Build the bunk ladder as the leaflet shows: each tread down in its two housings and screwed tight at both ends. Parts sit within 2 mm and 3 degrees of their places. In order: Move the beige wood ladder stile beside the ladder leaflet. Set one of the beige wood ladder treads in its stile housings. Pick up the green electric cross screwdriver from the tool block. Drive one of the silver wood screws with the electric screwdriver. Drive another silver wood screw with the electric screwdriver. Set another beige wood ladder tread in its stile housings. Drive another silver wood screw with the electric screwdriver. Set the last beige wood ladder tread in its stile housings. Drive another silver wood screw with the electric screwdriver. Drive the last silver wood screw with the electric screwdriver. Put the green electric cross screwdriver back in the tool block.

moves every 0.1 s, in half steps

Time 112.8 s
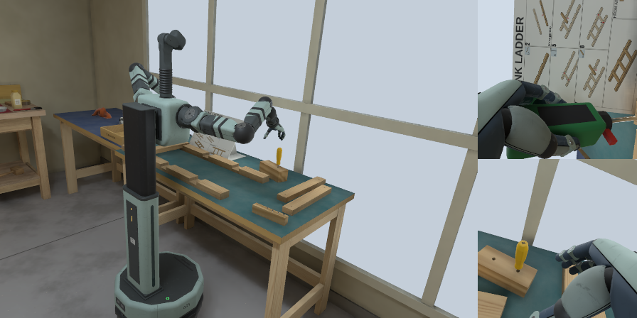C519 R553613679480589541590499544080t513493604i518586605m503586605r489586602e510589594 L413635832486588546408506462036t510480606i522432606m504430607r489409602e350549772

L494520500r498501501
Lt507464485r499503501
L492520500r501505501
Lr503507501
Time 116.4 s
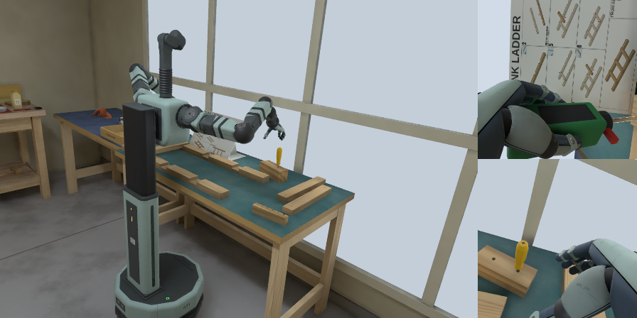C519 R554613679480589541590499544080t513493604i518586605m503586605r489586602e510589594 L413637832486588546408506461036t512480606i522432606m504431607r490414603e351550773

hold
L494516502
hold
L494518500
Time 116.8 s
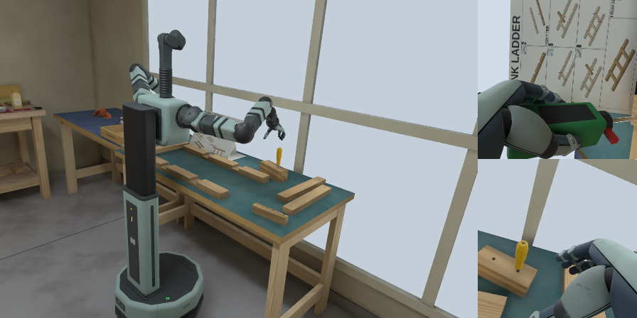C519 R554613679480589541590499544080t513493604i518586605m503586605r489586602e510589594 L413637832486588546408506461036t512480606i522432606m504431607r490414603e351550773

hold
hold
hold
hold
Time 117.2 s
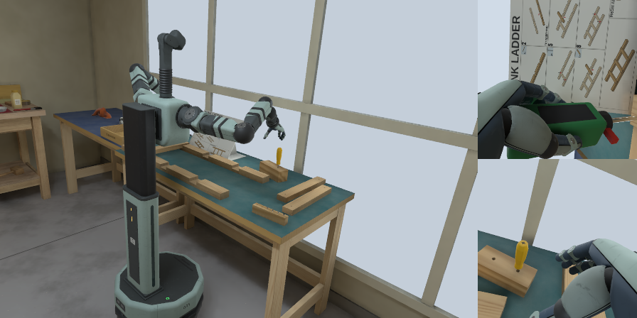C519 R554613679480589541590499544080t513493604i518586605m503586605r489586602e510589594 L413637832486588546408506461036t512480606i522432606m504431607r490414603e351550773

hold
hold
hold
L494518502
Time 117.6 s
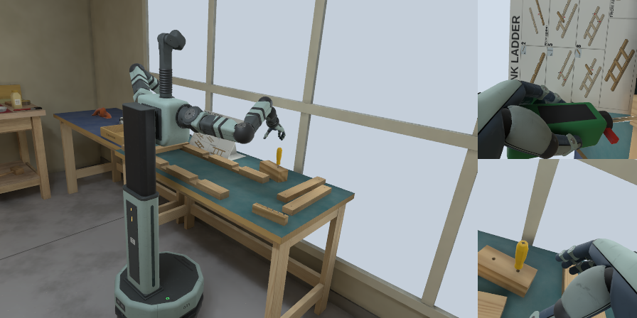C519 R554613679480589541590499544080t513493604i518586605m503586605r489586602e510589594 L413637832486588546408506461036t513480606i522432606m504431607r490414603e351550773

hold
hold
hold
hold
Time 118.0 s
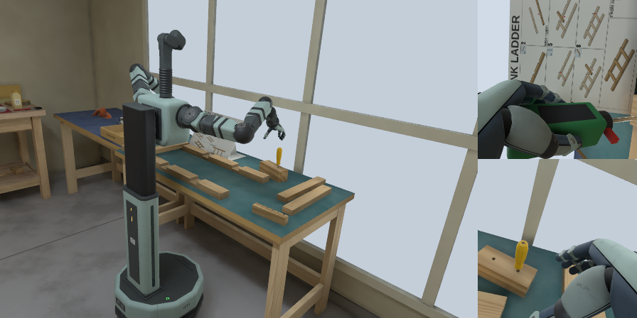C519 R554613679480589541590499544080t513493604i518586605m503586605r489586602e510589594 L413637832486588546408506461036t513480606i522432606m504431607r490414603e351550773

hold
L496518499
hold
hold
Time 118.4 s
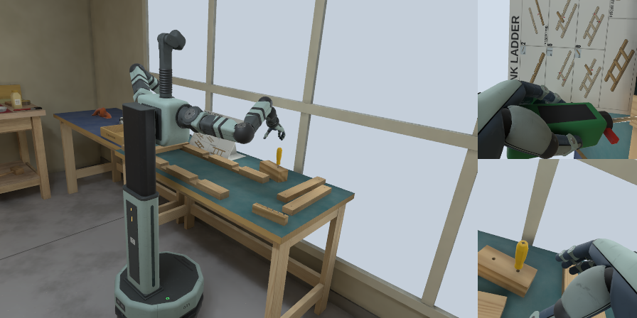C519 R554613679480589541590499544080t513493604i518586605m503586605r489586602e510589594 L413637832486588546408506461036t513480606i521432606m504431607r490414603e351550773

hold
hold
hold
hold
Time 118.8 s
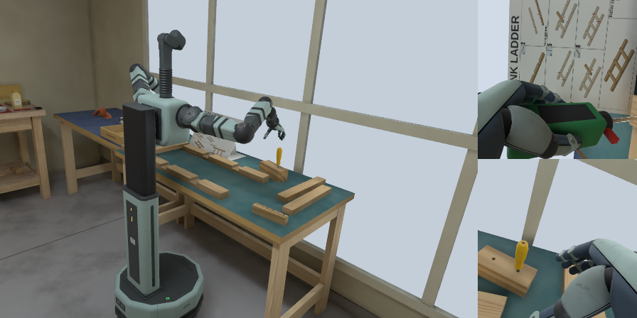C519 R554613679480589541590499544080t513493604i518586605m503586605r489586602e510589594 L413637832486588546408505461036t513480606i521432606m504431607r490414603e351550773

L494518502
L494520502
L494522502
hold
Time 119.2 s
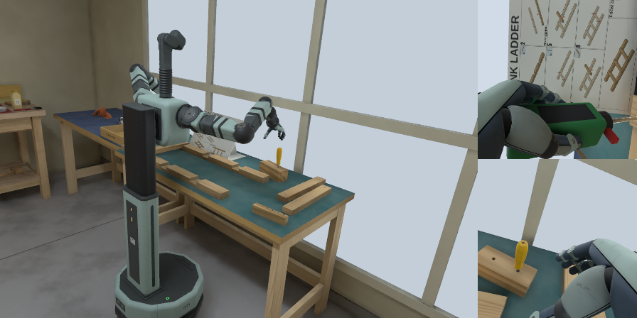C519 R553613679480589541590499544080t513493604i518586605m503586605r489586602e510589594 L413637832486588546408506461036t513480606i521432606m504432607r490414603e351550774

L494524500
L492526502
hold
L492526502
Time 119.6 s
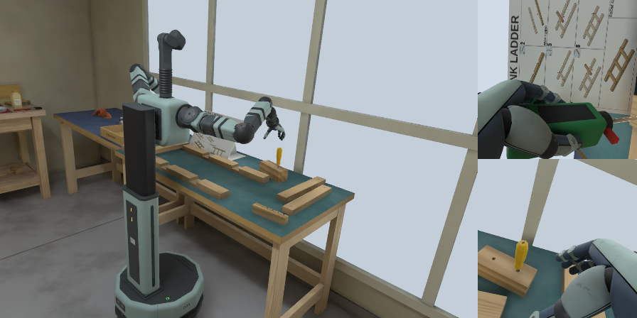C519 R553613679480589541590499544080t513493604i518586605m503586605r489586602e510589594 L413638832486588546408506461036t513480606i521432606m504432607r490414603e351551774

hold
hold
hold
L494526500
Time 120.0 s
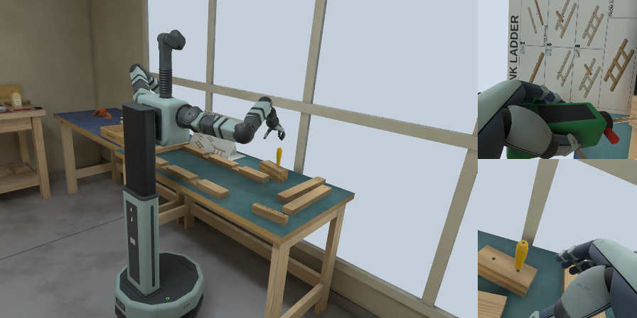C519 R553613679480589541590499544080t513493604i518586605m503586605r489586602e510589594 L413638832486588546408506461036t513480606i521432606m504432607r490414603e351551774

hold
hold
L492526502
hold
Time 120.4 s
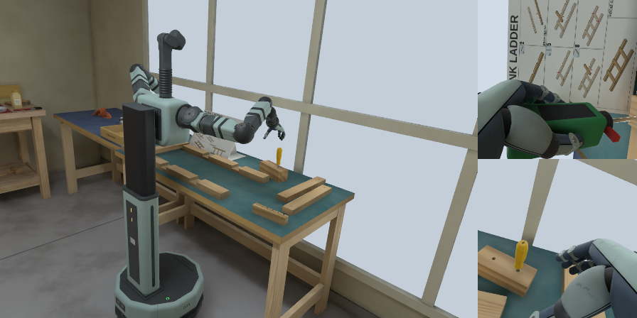C519 R553613679480589541590499544080t513493604i518586605m503586605r489586602e510589594 L413638832486588546408506461036t516480606i521431606m503432606r490414603e351551774

hold
hold
R512500532500516500500t500505501i500498500m500497500r500497500 L496494501499502498500
R525500557500532500500i500497500m500495500r500496500 L496460499502502499500
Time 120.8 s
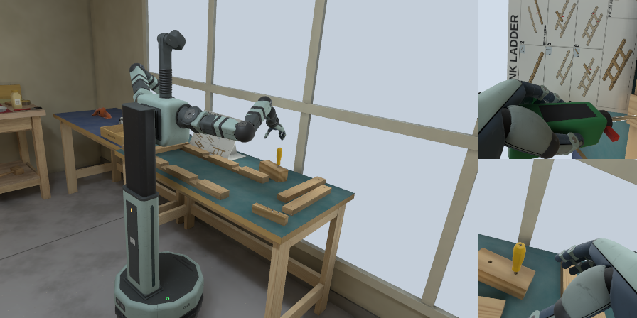C519 R554613681482589542591499540079t513493604i518585606m503585605r489585602e511587595 L413637831485588545408505460036t515480606i521431606m503432607r490414603e351550773

R531500568500538500500i500496500r500496500 L489436512501500498500r499494499e479472471
R529498562502538499500t500505501i500499500m500499500 L476428518499496498500t501464485m500513497r498490498e476474469
R525496557503538497500t500514501i500494501m500498500 L464448519499492498500t500463485r497489497
R528498554503538497500t499500500i500500499m500499500 L462472520500492500500t499463484r498491497
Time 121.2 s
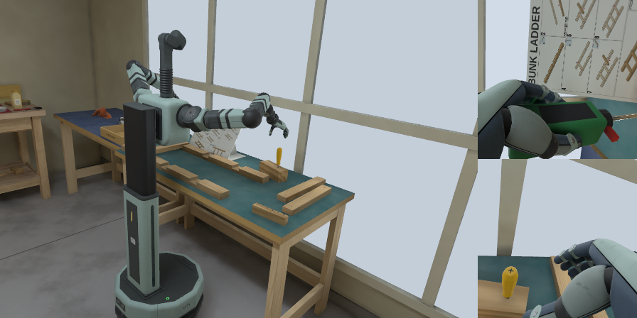C519 R562613697496588547599499511063t513504606i518579606m504581605r490581602e518575607 L408625836484588545410505457036t513479606i522431606m504431607r488404600e347545767

R533500549502538499500t500505500i500496500m500497500 L475492514498496501500t500463484r500498499
R539504539502540499500t500493499i500502499m500501500 Lr501505501
R545506518502540499500m500501500
R549508496502538499500i500502500m500501500
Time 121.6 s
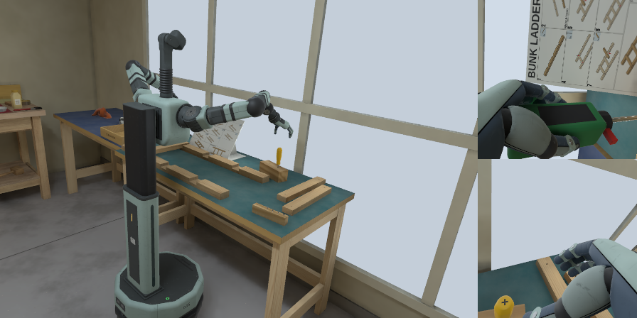C519 R572614704509588547598499483069t513499605i518580605m504581605r490581602e522566622 L406626838484589543410505456036t510479605i522432606m504430607r488406601e347545767

R556510471502538499500
R561514453501538498500 L498494492
R565516439502538499500
R568518432502538499500
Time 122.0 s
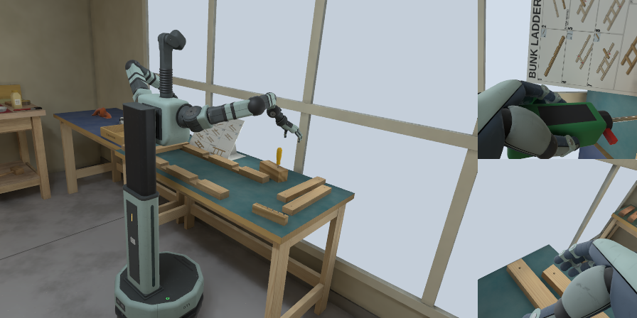C519 R585617694522587544590500456070t513498605i518581605m504581605r490581602e523565627 L406625837484588544410505456036t510479605i522432606m504430607r488407601e346545767

R569518430502540499500e508516514 L499498498
R567520430500538500500
R559530439500532500500
R547544449499526498500
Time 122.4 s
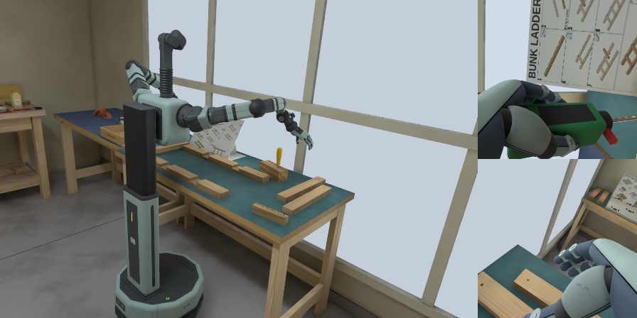C519 R599623681532587538576500435070t513498605i518581605m504581605r490581602e525568629 L406625837484588544410505456036t510479605i522432606m504430607r488407601e346545767

R529568464501518498500
R515588481501510498500
R505604490
R499610496
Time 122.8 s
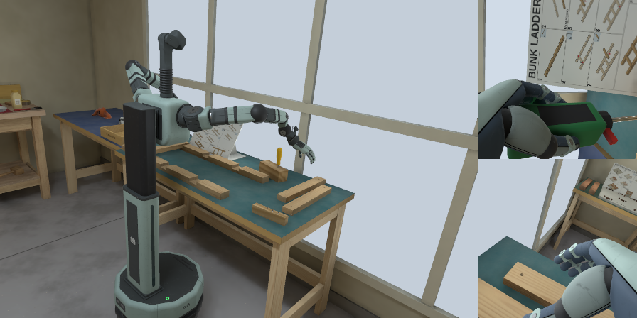C519 R603642677535587536571500430070t513498605i518581605m504581605r490581602e527575632 L406625837484588544410505456036t510479605i522432606m504430607r488407601e346545767

R497612497500500500500
R497608497
R497592497
R497574497
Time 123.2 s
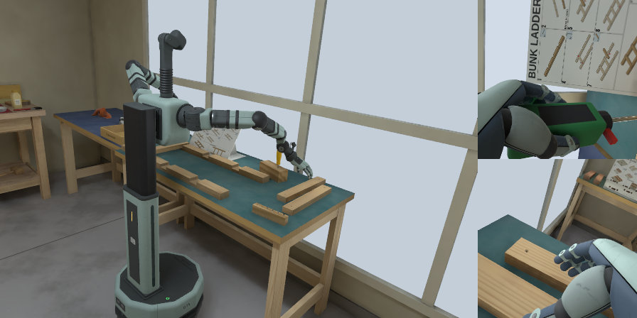C519 R603664677535587535571500430070t513498605i518581605m504581605r490581602e528584637 L406625837484588544410505456036t510479605i522432606m504430607r488407601e346545767

R497542497
hold
hold
hold
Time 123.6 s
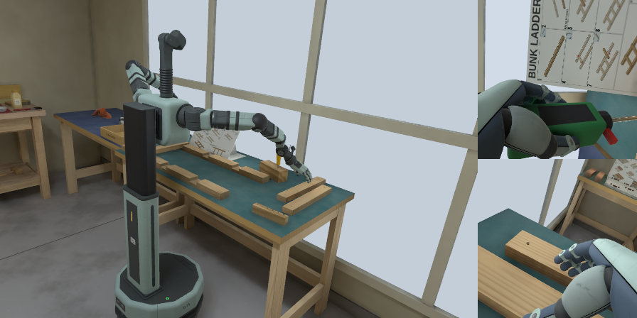C519 R603667677535587536571500430070t513498605i518581605m504581605r490581602e528587638 L406625837484588544410505456036t510479605i522432606m504430607r488407601e346545767

R499522496
R500546494
R500560494
R499558496
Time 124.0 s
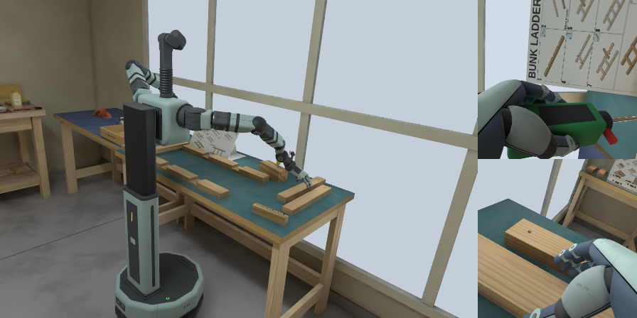C519 R603677677535587536571500430070t513498605i518581605m504581605r490581602e528591641 L406625837484588544410505456036t510479605i522432606m504430607r488407601e346545767

R498546499502500499500
R498532499
R499514496
R499504496
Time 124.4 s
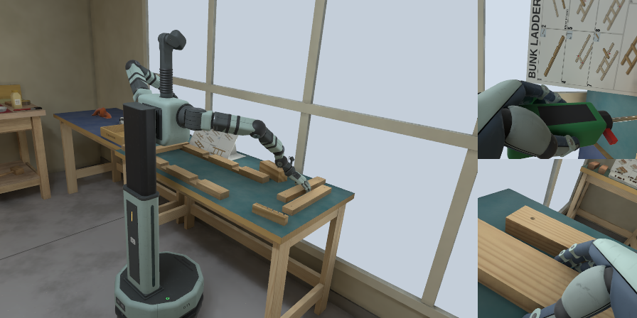C519 R603683677535586536571501430070t513498605i518581605m504581605r490581602e528596644 L406625837484588544410505456036t510479605i522432606m504430607r488407601e346545767

hold
hold
R498498499i500499500m500498500r500499500
Rt500504500i500496500m500495500r500496500
Ri500496500r500496500
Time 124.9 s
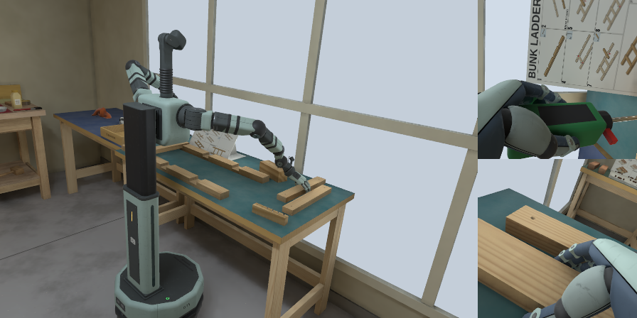C519 R603683677535586536571500430065t513500605i518578605m504578605r490579602e528596644 L406625837484588544410505456036t510479605i522432606m504430607r488407601e346545767

Ri500496500m500495500r500496500
Rt500503500i500496500m500495500r500496500
Rt500503500i500496500m500495500r500495500
Rt500503500i500496500m499500500r500495500
